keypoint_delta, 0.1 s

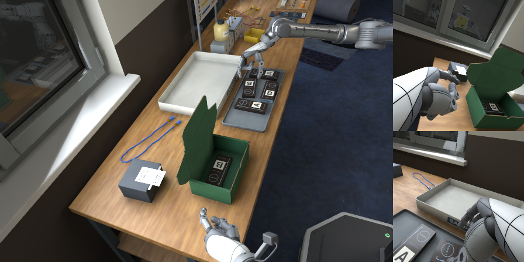R 143 751 1055, -11 90 -42, -97 0 24, 41, tips 12 11 134, 16 90 136, 7 47 80, -11 43 72. L -2 690 347, 21 57 79, 97 0 -25, 0, tips 27 -86 102, 31 -119 131, 5 -43 71, -11 -41 64. Base. Camera 1644, -9 71 70, 99 12 0

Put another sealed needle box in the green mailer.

R508504535497500503506500499t500500500i500500500m500500500r500500500 L500500500501500501501500501t500500500i500500500m500500499r500500500 B500500500
